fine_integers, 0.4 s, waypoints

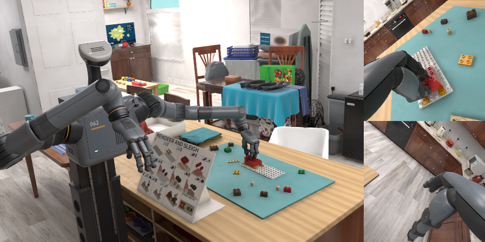R 495 -103 409, 0 0 -100, 100 0 0, 96, tips 17 -13 122, 29 106 123, 6 107 125, -18 107 121. L 184 743 62, 5 -9 -100, -100 7 -5, 10, tips 16 -33 123, 25 -59 125, 6 -60 123, -14 -43 56. Base. Camera 1435 -649 862, -76 58 -30, 63 78 -8
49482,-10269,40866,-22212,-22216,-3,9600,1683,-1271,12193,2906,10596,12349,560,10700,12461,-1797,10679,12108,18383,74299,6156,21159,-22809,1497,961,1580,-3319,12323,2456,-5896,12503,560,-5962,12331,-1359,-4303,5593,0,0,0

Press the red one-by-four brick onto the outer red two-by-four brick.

49503,-10146,40875,-22214,-22216,2,9600,1682,-1266,12195,2905,10594,12350,560,10697,12462,-1797,10676,12109,18665,74329,6356,21170,-22845,1381,0,2073,-6091,11172,2354,-4253,11853,560,-4870,11799,-1343,-4259,5631,45,0,8
